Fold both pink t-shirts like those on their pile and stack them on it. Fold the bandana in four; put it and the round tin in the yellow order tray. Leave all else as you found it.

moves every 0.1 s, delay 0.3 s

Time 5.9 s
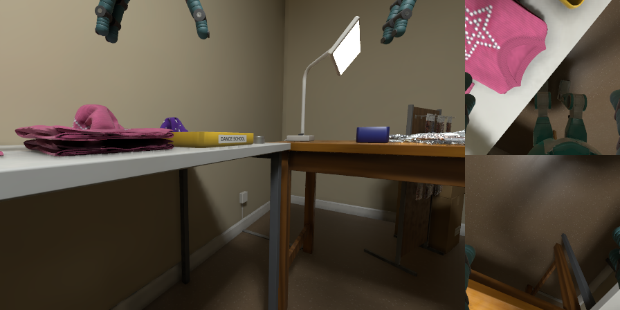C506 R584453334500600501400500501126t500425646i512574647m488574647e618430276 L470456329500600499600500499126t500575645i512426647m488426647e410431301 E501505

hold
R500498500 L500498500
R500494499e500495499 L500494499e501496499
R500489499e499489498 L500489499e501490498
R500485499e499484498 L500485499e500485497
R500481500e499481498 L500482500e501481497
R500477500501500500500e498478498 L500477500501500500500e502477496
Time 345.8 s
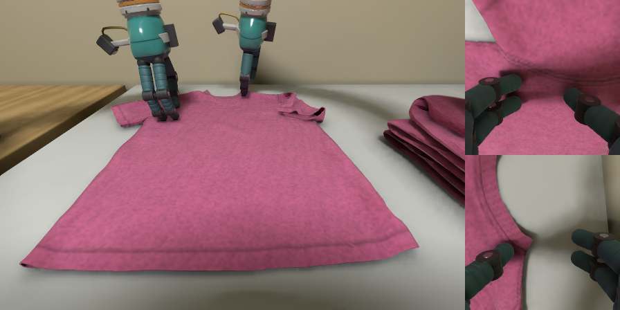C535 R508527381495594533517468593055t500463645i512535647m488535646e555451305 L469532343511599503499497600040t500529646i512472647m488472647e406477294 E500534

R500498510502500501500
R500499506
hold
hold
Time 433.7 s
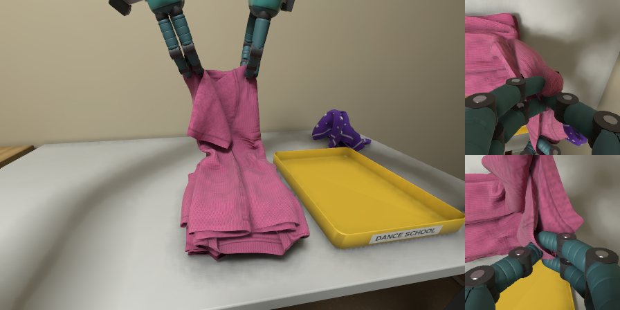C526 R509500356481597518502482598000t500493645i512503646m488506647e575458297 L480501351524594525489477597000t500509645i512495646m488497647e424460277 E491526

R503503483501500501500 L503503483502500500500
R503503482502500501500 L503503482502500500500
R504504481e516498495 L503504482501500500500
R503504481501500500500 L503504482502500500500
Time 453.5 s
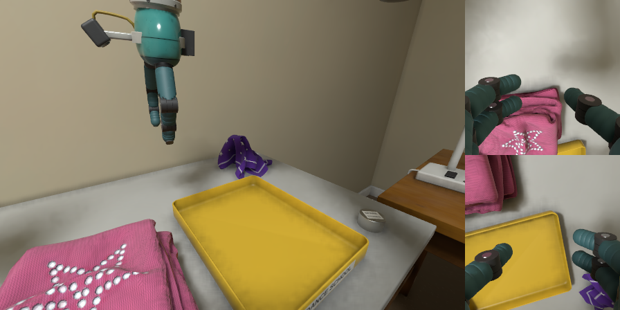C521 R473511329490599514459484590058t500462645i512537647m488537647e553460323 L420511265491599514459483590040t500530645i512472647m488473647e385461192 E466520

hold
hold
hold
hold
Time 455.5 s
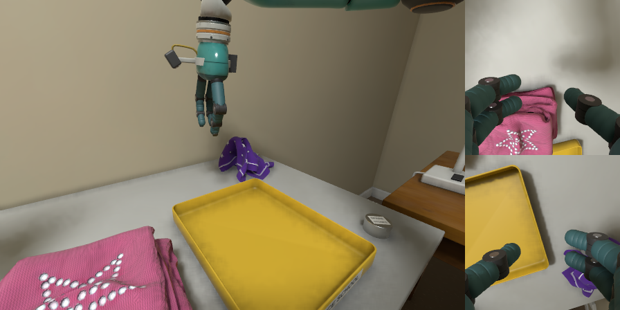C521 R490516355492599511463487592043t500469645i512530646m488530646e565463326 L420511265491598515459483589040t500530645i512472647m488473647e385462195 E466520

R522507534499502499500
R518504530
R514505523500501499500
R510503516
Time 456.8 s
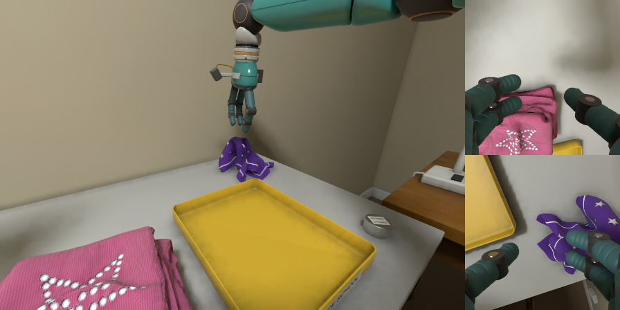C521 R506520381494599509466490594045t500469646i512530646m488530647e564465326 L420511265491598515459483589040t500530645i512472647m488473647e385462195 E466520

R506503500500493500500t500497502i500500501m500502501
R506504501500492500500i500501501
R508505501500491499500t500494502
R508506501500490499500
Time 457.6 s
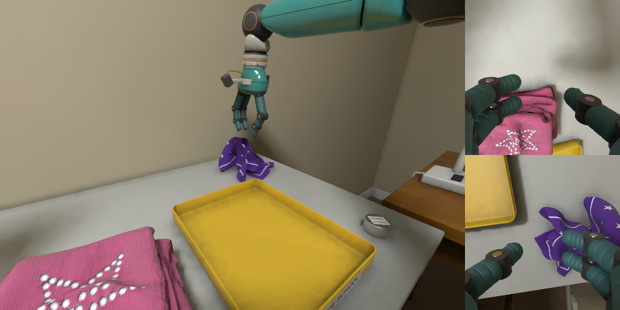C521 R511524381494600507446490584038t500472646i512527647m488527646e569467326 L420511265491598515459483589040t500530645i512472647m488473647e385462195 E466520

R509508502500486500500
R509509502500485500500
R509510502500485499500
R508510503501485499500e503501500
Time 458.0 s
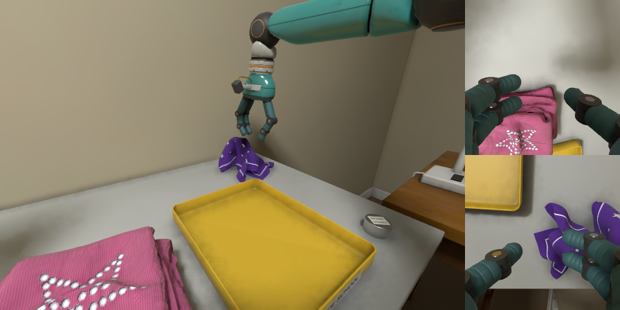C521 R515527382493600506430491571038t500472646i512527647m488527646e571469325 L420511265491598515459483589040t500530645i512472647m488473647e385462195 E466520

R507510503501485499500
R507510503500485499500
R507510503500485499500
R505511504500485499500
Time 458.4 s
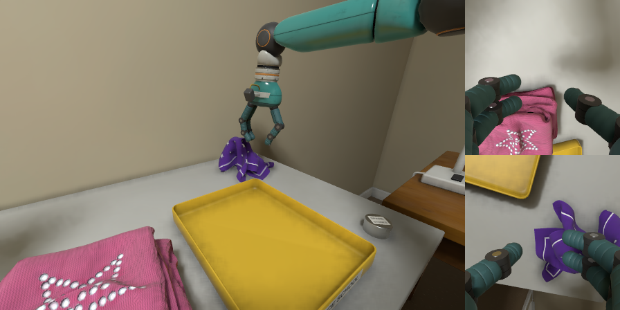C521 R519531383493600505416491554038t500472646i512527647m488527646e573470325 L420511265491598515459483589040t500530645i512472647m488473647e385462195 E466520

R504511505500485500500
R505512505500485500500
R505512505500485499500
R504512505501485499500
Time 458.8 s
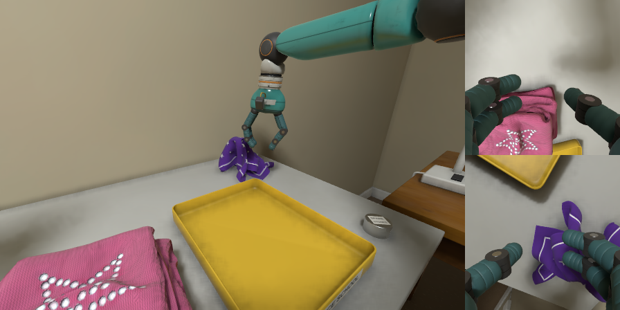C521 R521536384494600503406493533038t500472646i512527647m488527646e573472325 L420511265491598515459483589040t500530645i512472647m488473647e385462195 E466520

R504512505501485499500
R504512505500485499500
R503513505500485499500
R502513505500485500500
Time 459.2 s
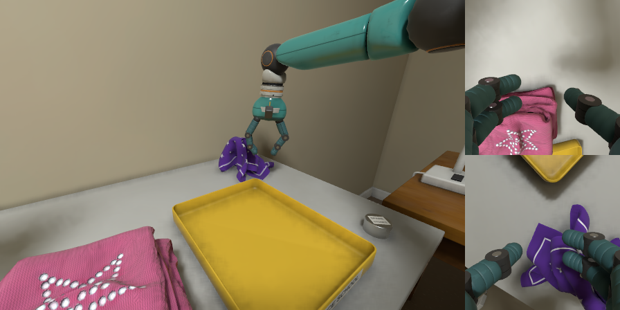C521 R523541386494600502401494510038t500472646i512527647m488527646e571475325 L420511265491598515459483589040t500530645i512472647m488473647e385462195 E466520

R502511504501485500500
R501511503501485499500
R501510504500485499500
R499509503500485499500
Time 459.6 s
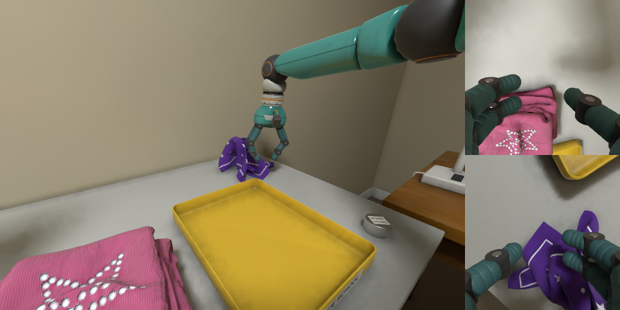C521 R525546389495600501401495487038t500472646i512527647m488527646e567478325 L420511265491598515459483589040t500530645i512472647m488473647e385462195 E466520

R498508502501484499500
R499509502501485499500
R499509502500485499500
R498508502500485499500
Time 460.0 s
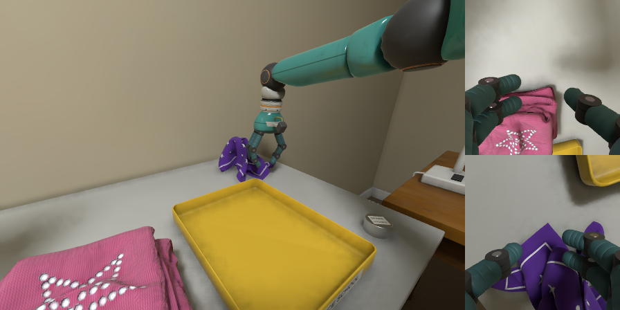C521 R525551390496600500406496465038t500472646i512527647m488527646e563481325 L420511265491598515459483589040t500530645i512472647m488473647e385462195 E466520

R498506502501485500500
R499506502501486500500
R500506502500487499500
R498506502500488499500
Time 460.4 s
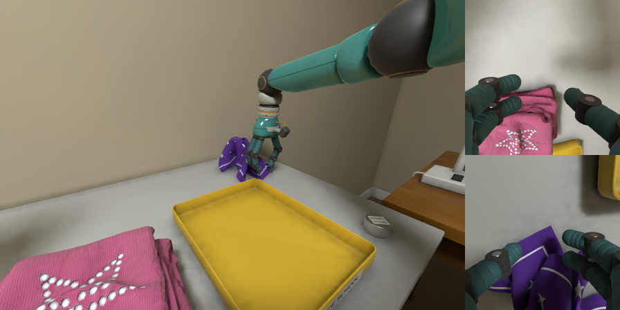C521 R524554391497600500417498444038t500472646i512527647m488527646e559483325 L420511265491598515459483589040t500530645i512472647m488473647e385462195 E466520

R498505502500489499500
R499504502500490499500
R499504501500491499500
R499504501501491500500
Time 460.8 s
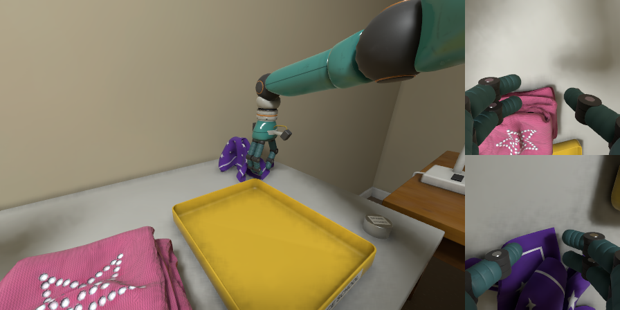C521 R524557391498600500429499429038t500472646i512527647m488527646e554485324 L420511265491598515459483589040t500530645i512472647m488473647e385462195 E466520

R499502501501492500500
R500502501500494500500
R499502501500495500500
R499501501500496500500
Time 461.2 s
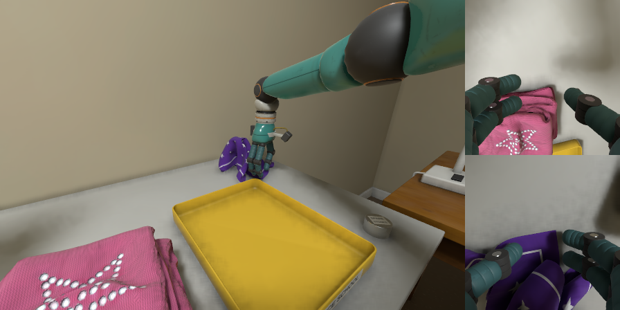C521 R523559392499600500440499420038t500472646i512527647m488527646e550486324 L420511265491598515459483589040t500530645i512472647m488473647e385462195 E466520

R500500501500498499500
hold
hold
hold
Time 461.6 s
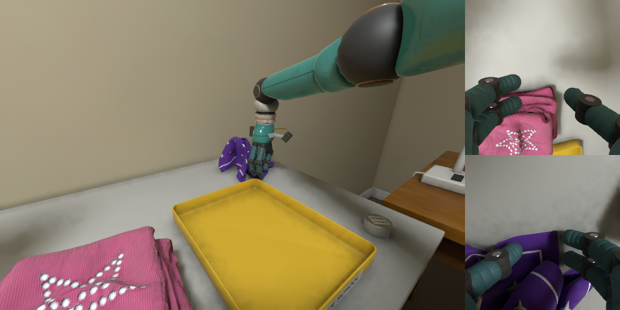C521 R523559392499600500446499416038t500472646i512527647m488527646e547486323 L420511265491598515459483589040t500530645i512472647m488473647e385462195 E466520

R501502500
R501504500501500501500
R500506501
R501506502502500501500
R499506501502499501500
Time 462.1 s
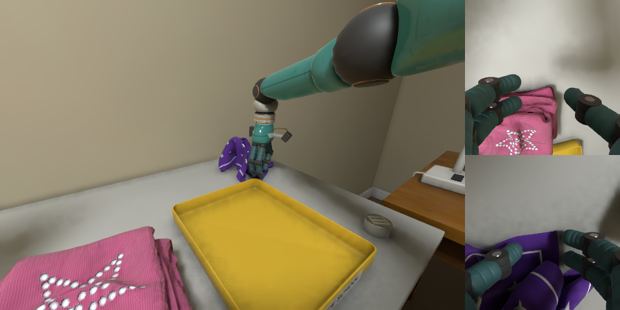C521 R523559392500600500446500416038t500472646i512527647m488527646e545486323 L420511265491598515459483589040t500530645i512472647m488473647e385462195 E466520

R502506501
R501507501501500501500
R501506501
R501505501
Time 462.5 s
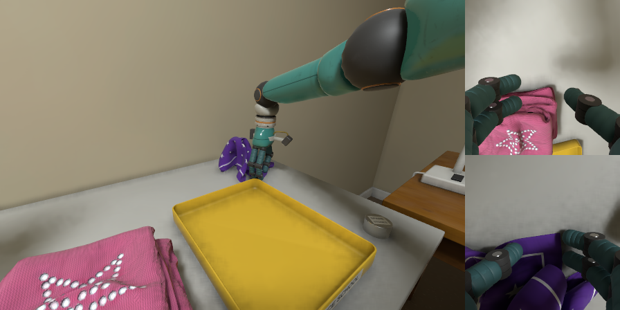C521 R523561393498600502446501416038t500472645i512527646m488527646e549487323 L420511265491598515459483589040t500530645i512472647m488473647e385462195 E466520

R501504500
hold
R501503501t500499501i500500501
hold
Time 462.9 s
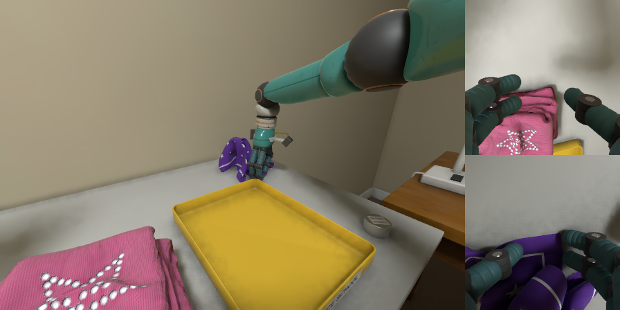C520 R523562393497600503446501416038t500473645i512527646m488527646e550488323 L420512265491598515459483589040t500530645i512472647m488473647e385462195 E466520

hold
Rt500498500
Ri500499501
hold
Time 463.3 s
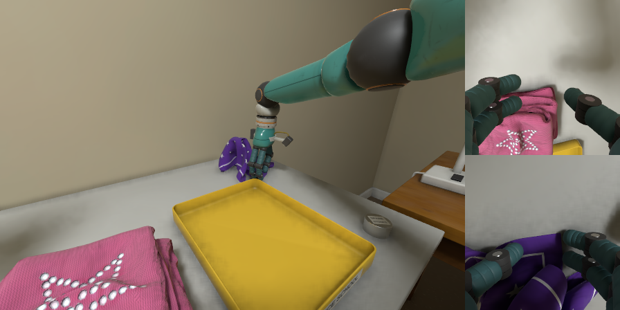C520 R523561393498600503446501416037t500473646i512527646m488527646e551487324 L420511265491598515459483589040t500530645i512472647m488473647e385462195 E466520

hold
Rt500503500i500496500m500496500
Rt500505500i500495500m500495500
hold
R502503501t500505500i500495500m500495500
Rt500505500i500495500m500495500
Rt500505500i500495500m500495500
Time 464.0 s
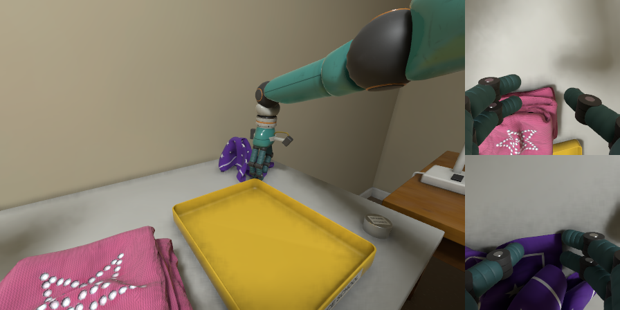C520 R523561393497600503446501416033t500474645i512526647m488524646e551487324 L420511265491598515459483589040t500530645i512472647m488473647e385462195 E466520

Rt500505500i500495500m500495500
Rt500505500i500495500m500495500
R500504500t500504500i500496500m500495500
Rt500504500i500496500m500495500
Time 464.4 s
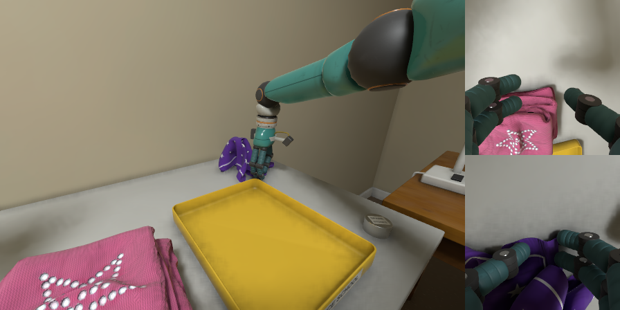C521 R523561393497600503446501416023t500480645i512521646m488518647e552487324 L420511265491598515459483589040t500530645i512472647m488473647e385462195 E466520

Rt500504500i500496500m500495500
Rt500504500i500496500m500495500
Rt500504501i500496501m500495500
Rt500503501i500496501m500495500
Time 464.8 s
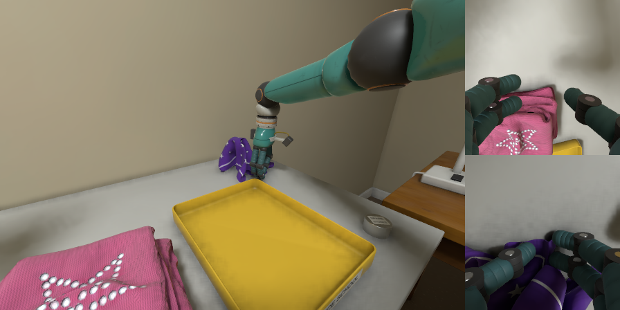C520 R523561393497600503446501416013t500485645i512517646m488513647e551488324 L420511265491598515459483589040t500530645i512472647m488473647e385462195 E466520

Rt500504501i500496501m500495500
R501504500t500505500i500495500m500495500
Rt500505500i500495500m500494500
R501504500t500501500i500494500
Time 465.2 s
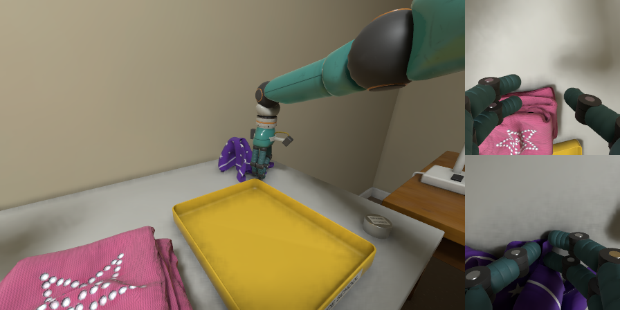C520 R523561393497600503446501416003t500490646i512513647m488507647e551487324 L420511265491598515459483589040t500530645i512472647m488473647e385462195 E466520

Ri500494500m500497499
R501504500i500493499
Ri500492499
R501503500i500492499
Ri500493499
